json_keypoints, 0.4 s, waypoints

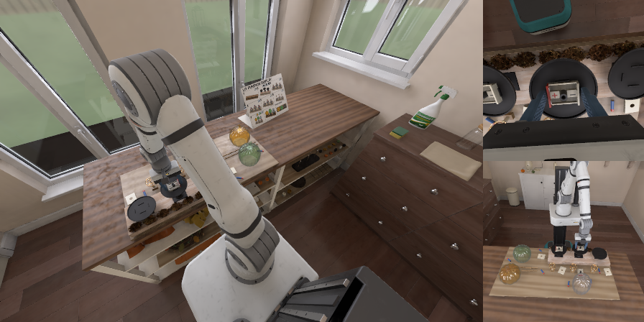R 507 78 147, 1 0 -100, 15 99 0, 62. Base. Head -40 49. Camera -17 100 791, 50 -42 -76, -64 -77 0
{"arm": {"points": [505.8, 77.6, 267.1, 500.6, 37.2, 147.0, 512.7, 118.1, 147.1]}, "base": [0.0, 0.0, 0.000], "head": [-0.698, 0.856]}

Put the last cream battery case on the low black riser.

{"arm": {"points": [510.3, 77.1, 296.3, 500.5, 37.5, 176.3, 521.8, 116.5, 176.4]}, "base": [-0.1, 0.0, 0.000]}
